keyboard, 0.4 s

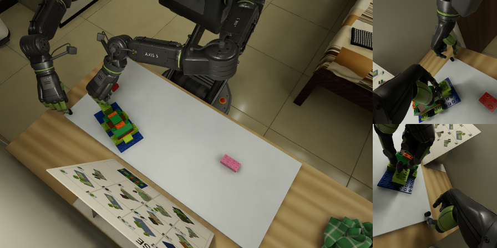R -410 816 495, 0 100 -1, 27 0 -96, 19, tips 15 23 124, 15 70 126, 6 44 74, -10 40 66, -22 39 60. L -262 774 497, 1 100 -1, 78 0 62, 4, tips 17 -32 124, 17 -58 125, 7 -45 63, -10 -42 56, -22 -42 51. Base. Camera 877, 3 89 46, 100 -3 0

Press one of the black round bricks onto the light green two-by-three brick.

R> x1 L> a1 f6 w1 x4
